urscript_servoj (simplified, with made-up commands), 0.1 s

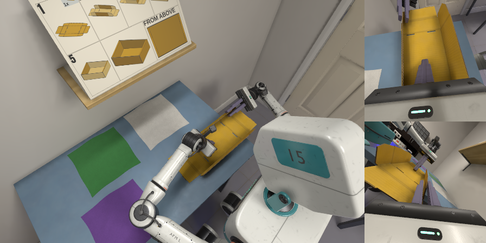R joints 21 49 0 64 -44 104 -119, 442 -332 38, 9 100 0, 84 -8 54, 13. L joints 86 16 -83 99 -85 62 -14, 399 -137 19, -5 -58 -81, -100 9 -1, 0. Torso joints 191. Base. Camera 183 332 969, 36 -41 -84, -73 -69 2
right: servoj([0.3631, 0.8595, 0.0053, 1.1234, -0.7687, 1.8186, -2.0797])
right: rq_move(229)
left: servoj([1.4988, 0.2726, -1.4465, 1.7224, -1.4856, 1.0768, -0.2449])
left: rq_move(255)
set_torso([0.191])
set_base([0.000, 0.000, 0.0000])

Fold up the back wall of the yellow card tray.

right: servoj([0.4040, 0.8698, -0.0416, 1.0925, -0.7577, 1.8150, -1.9410])
right: rq_move(208)
left: servoj([1.4942, 0.2684, -1.4564, 1.7163, -1.4951, 1.0764, -0.2444])
